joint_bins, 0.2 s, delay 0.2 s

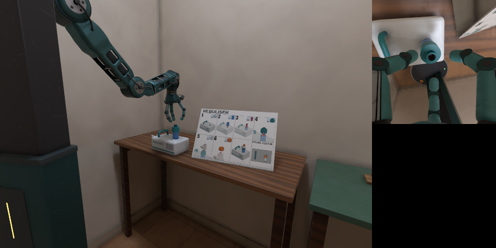R joints 25 37 73 23 -86 124, 571 -213 208, -6 -17 -98, -85 -51 14, 60, tips 0 -39 153, 33 19 152, -33 19 153. Torso joints 827. Base. Camera -475 -511 392, 96 21 -20, 22 -98 1

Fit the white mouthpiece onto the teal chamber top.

127 131 121 127 131 127 104 128 128 128 128 128 128 128 128 128 128 137 128 128
